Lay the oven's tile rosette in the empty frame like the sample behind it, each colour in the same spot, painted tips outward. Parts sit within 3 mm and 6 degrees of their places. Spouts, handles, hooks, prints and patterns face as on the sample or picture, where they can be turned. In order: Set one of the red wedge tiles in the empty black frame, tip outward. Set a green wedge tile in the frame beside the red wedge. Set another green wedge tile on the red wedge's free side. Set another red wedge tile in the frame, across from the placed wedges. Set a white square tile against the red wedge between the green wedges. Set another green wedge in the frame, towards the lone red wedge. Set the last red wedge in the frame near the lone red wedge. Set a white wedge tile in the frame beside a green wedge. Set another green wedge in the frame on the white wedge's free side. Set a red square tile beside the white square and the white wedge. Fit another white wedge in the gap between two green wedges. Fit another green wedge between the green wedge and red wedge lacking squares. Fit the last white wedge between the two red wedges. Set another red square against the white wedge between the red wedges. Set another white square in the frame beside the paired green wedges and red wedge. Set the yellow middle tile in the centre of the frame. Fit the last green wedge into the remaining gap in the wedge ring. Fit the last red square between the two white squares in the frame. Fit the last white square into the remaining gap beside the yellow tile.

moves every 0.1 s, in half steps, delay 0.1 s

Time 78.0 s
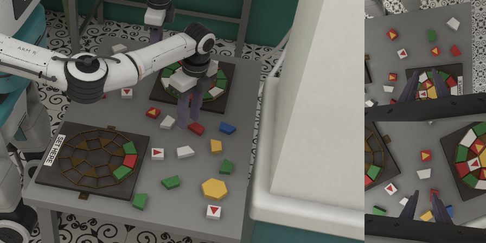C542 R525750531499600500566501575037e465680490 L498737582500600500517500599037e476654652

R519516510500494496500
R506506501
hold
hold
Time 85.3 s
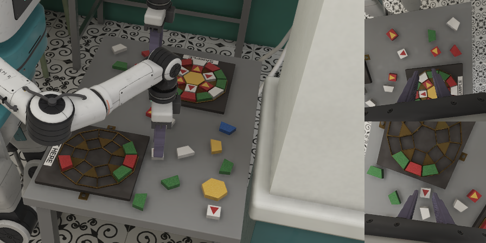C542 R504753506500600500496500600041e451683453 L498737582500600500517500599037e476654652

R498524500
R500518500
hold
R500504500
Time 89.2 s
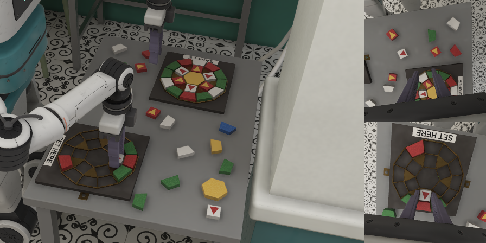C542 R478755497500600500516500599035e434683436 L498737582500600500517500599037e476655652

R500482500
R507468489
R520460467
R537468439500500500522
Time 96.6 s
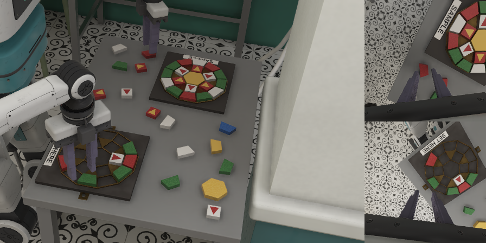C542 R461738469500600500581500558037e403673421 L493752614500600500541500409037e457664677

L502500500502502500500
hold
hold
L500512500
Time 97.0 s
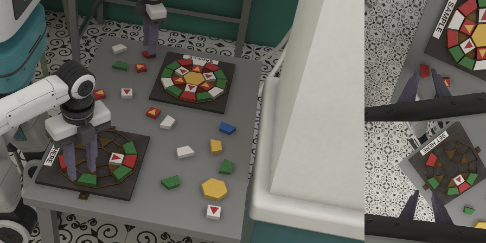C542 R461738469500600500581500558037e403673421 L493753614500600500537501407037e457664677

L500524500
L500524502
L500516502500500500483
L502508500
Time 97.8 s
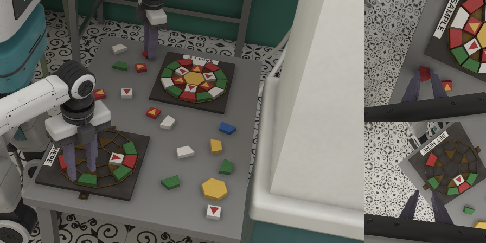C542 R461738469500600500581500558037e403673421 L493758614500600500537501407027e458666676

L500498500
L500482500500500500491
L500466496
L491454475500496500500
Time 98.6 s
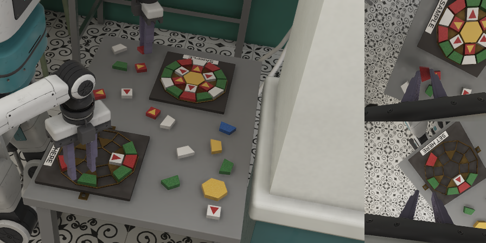C542 R461737469500600500581500558037e403673421 L489747604500600500542500409026e463662672

L449500373498482500500e573498397
L447500373498482500500e565498386
L447500373498482500500e556500375
L449500373498482500500e545506370
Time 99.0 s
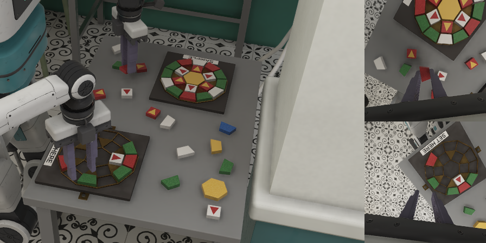C542 R461738469500600500581500558037e403673421 L476747574500600501554500416026e482660642

L449500373498482500500e531508366
Re502498502 L449500373498482500500e516506363
L447500373498482500500e505510369
L447498373498482500500e490508366
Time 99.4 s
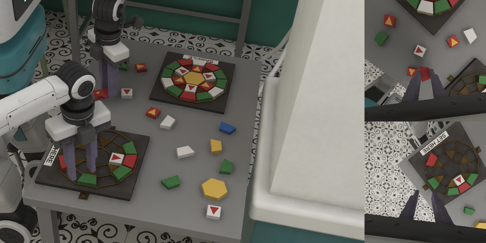C542 R461737469500600500581500558037e403672421 L465747546500600501565500424026e486662611

L447504377498482500500
L455506387498484500500
L462510402498486500500
L472514429498490500500
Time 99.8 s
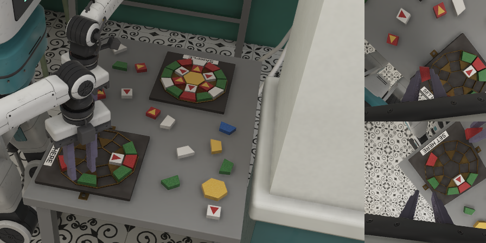C542 R461738469500600500581500558037e403673421 L455748523500600501574501432026e482664591

L483514456498494498500
L493510479
hold
hold
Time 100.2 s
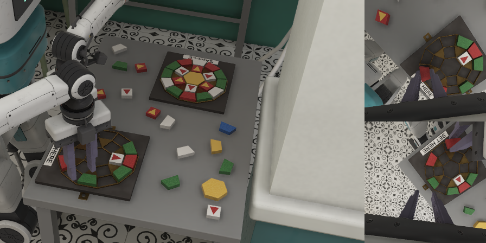C542 R461738469500600500581500558037e403673421 L450750512500600500577500436026e477667580

hold
hold
hold
L502510500
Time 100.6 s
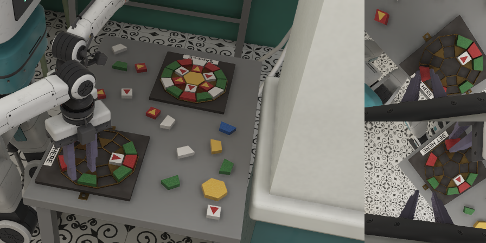C542 R461738469500600500581500558037e403673421 L451750512500600500577500436026e477667580

L502522502
L500524500
L500518500
L500510500
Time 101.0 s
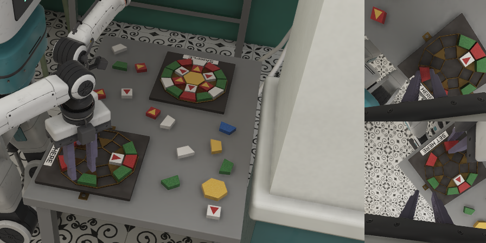C542 R461738469500600500581500558037e403673421 L451755512500600500577500436026e477670580

hold
L500502500
hold
L500500500
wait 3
L500500500500500500510
L500500500500500500507
hold
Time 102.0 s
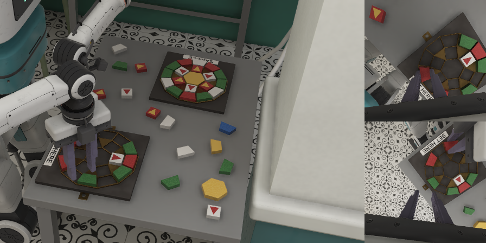C542 R461738469500600500581500558037e403673421 L451755512500600500577500436026e477670580

hold
hold
L500490500
L500478502
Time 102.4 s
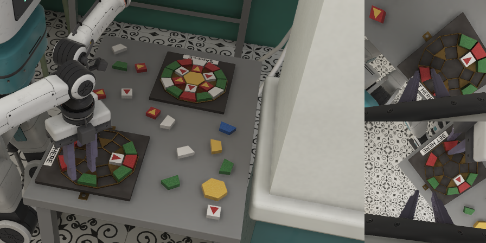C542 R461738469500600500581500558037e403673421 L451754512500600500577500436033e477669580

L504468520
L507464545500502502504
L514472581500504502500
L519488611500506500500e534482601
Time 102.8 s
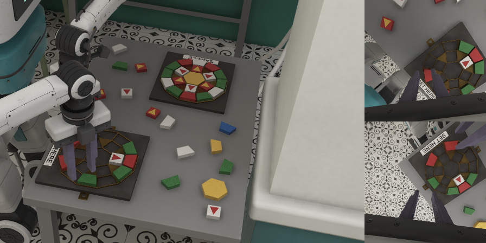C542 R461738469500600500581500558037e403673421 L452748519500600500576500435033e480666585

L521498624500508500500e530484617
L519502631502508500500e520484622
L520502633502508500500e509486630
L522502634502508502500e496490637
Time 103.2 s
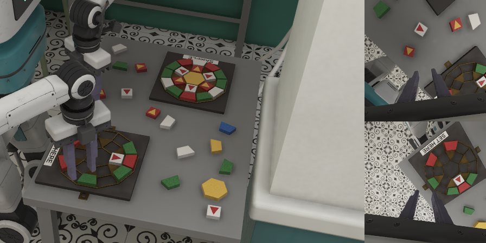C542 R461738469500600500581500558037e403672421 L457747549500600499572499431037e486662617

L522502634502508502500e480492641
L520502635502508502500e465492645
L522500632502508500500
L522500632502508500500
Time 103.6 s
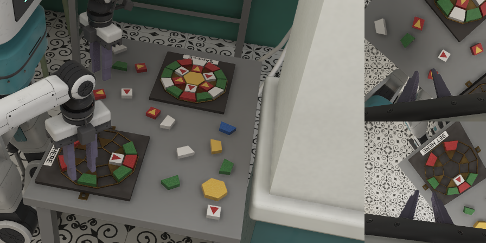C542 R461737469500600500581500558037e403672421 L462747578500600499568499427037e478660649

L520504635502508500500
L522504632502508500500
L520512622504508500500
L519520609504506500500
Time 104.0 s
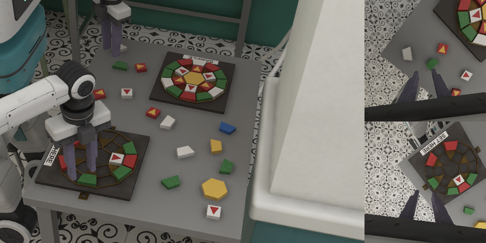C542 R461738469500600500581500558037e403672421 L466748605500600499564499423037e455664679

L514526583502504502500
L509526557
L505518530502502500500
hold
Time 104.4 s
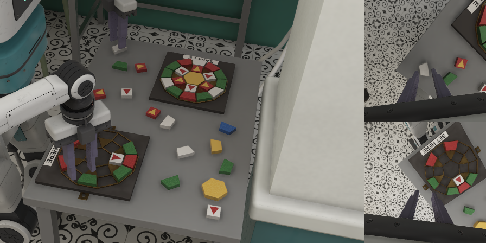C542 R461738469500600500581500558037e403672421 L468752618499600499562500422037e442667686

L500502502
hold
hold
L500510500
L502520500
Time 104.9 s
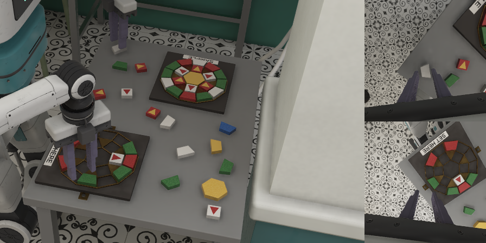C542 R461738469500600500581500558037e403672421 L468753619500600500562500421037e441667687

L502522500
L500518500500500500483
L500510500
hold
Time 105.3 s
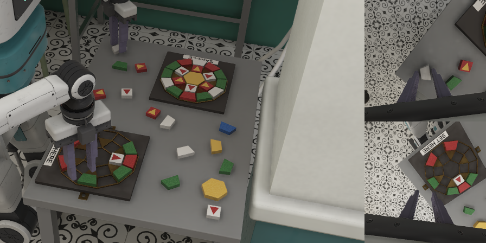C542 R461738469500600500581500558037e403672421 L468757619500600500562500421037e443668686

hold
hold
hold
hold
L500486500500500500491
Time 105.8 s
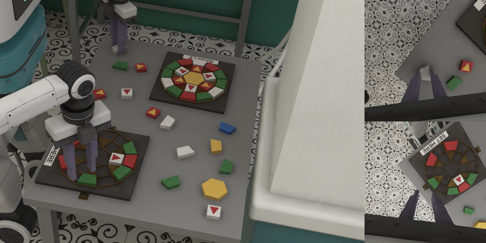C542 R461738469500600500581500558037e403672421 L468758619500600500562500421027e443668686

L500468498500498500500
L502456480500490500500e513482492
L505454455500478500500e547476472
L509466424502462500500e586470448
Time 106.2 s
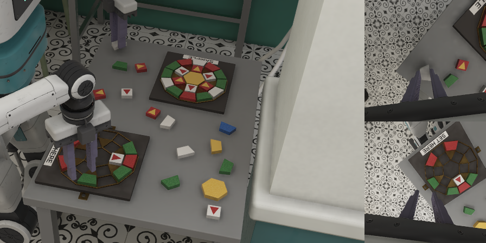C542 R461738469500600500581500558037e403673421 L468752617500600500564500423026e443666686

L514484394500448500500e615472416
L514496378500440500500e622480389
L513500372498438500500e605490381
L513500370498436500500e586498377
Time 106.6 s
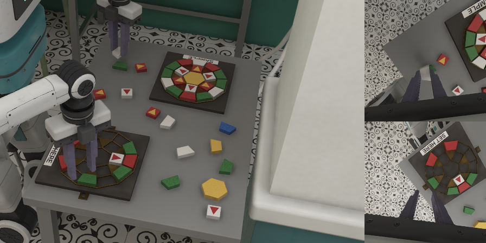C542 R461738469500600500581500558037e403673421 L471747593500600501590501456026e471660661

L513500370498436500500e570502375
L513500370498436498500e555504371
L515500371498436498500e539508373
L515502371498436498500e526510378
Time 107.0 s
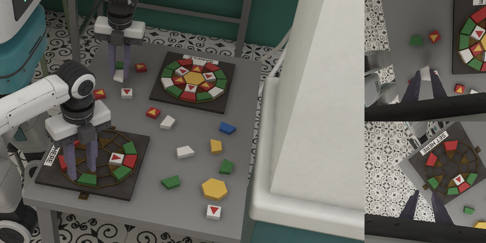C542 R461737469500600500581500558037e403672421 L474747565500600501600500502026e484661633

L515502371498436498500e514512380
L515500371498436498500e504512381
L515502373498436498500e494514384
Re500502500 L517506383498440498500e485514393
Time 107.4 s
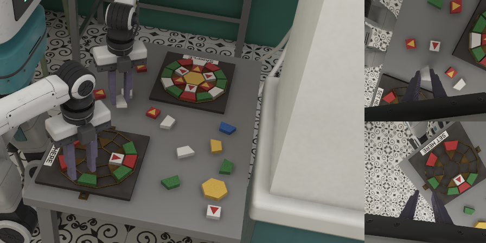C542 R461737469500600500581500558037e403672421 L476747537500600501588500548026e485664606

L514512398498448498500e479514404
L513514422498462498500
L510512448498474498500
L507508475498486498500
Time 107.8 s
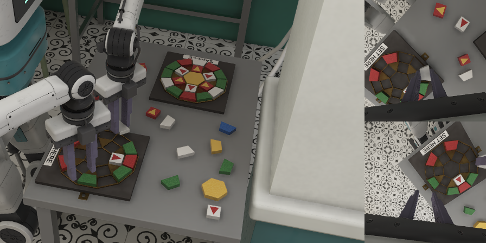C542 R461738469500600500581500558037e403673421 L479749516500600501567500574026e481667589

L505504493
hold
hold
hold
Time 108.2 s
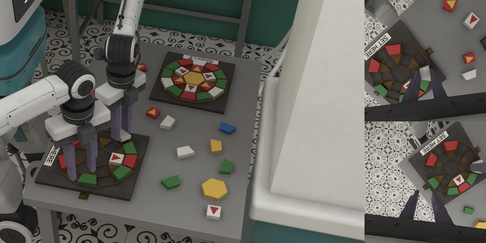C542 R461738469500600500581500558037e403673421 L479750515500600500564500577026e481667588

hold
L500512500
L500522500
L500524498
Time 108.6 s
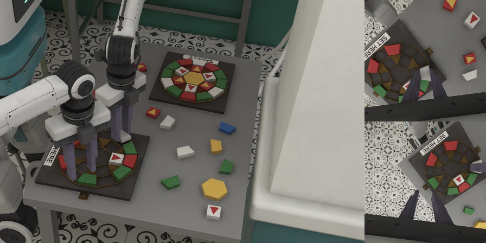C542 R461738469500600500581500558037e403673421 L479753515500600500564500577026e481669588

L502516498
L500508500
hold
hold
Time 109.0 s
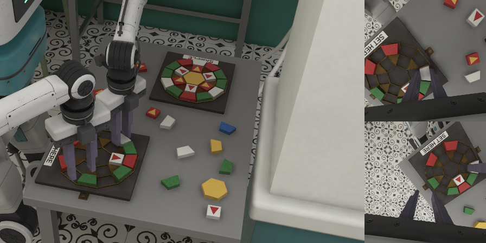C542 R461738469500600500581500558037e403673421 L479755514500600500564500577026e481670588

L500504500500498502510
L500504500500498500507
L500504500500500500500
L500502500
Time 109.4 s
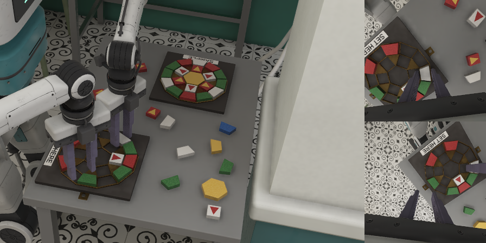C542 R461738469500600500581500558037e403673421 L479755514500600500563500577036e481670588

L500492500
L500480500
L499468512502498500500
L496462535502494500500
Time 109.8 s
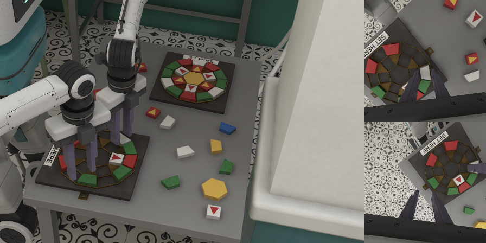C542 R461738469500600500581500558037e403673421 L479751515500600500563500578033e481668589

L495468563500490500504
L493484591500486500500e522476588
L490496608500482500500e518474601
L489500614500480502500
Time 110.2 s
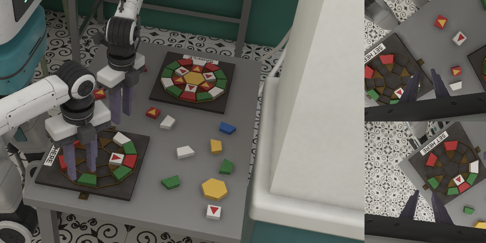C542 R461737469500600500581500558037e403673421 L478747530501600500557500583033e484664601

R500500500 L490500618502480502500
L490500618502482502500
L488502618502482502500
L488502618502480502500e476488618
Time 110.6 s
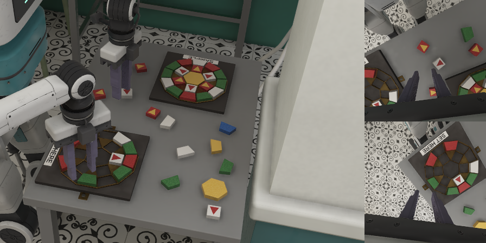C542 R461738469500600500581500558037e403674421 L476747555500600500544500590037e485661625

L490502618502480500500e465490617
L490504618502480500500e455498614
L489510612502482502500e447506611
L492518600502484502500e444512593
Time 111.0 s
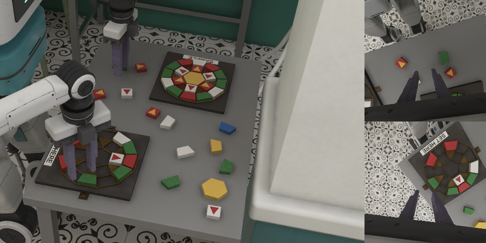C542 R461738469500600500581500558037e403673421 L473748584500600499529501596037e474661657

L493522579502488500500e450514572
L494524555502492500500
L498518530502494502500
L499510512
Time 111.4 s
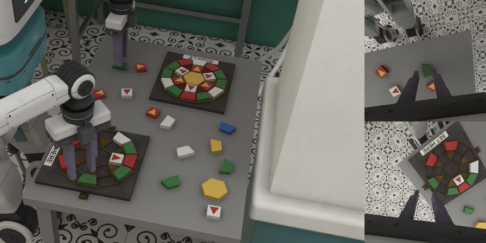C542 R461738469500600500581500558037e403674421 L472752596500600500522500598037e466663668

hold
L500500500
hold
L502506500
L502518500
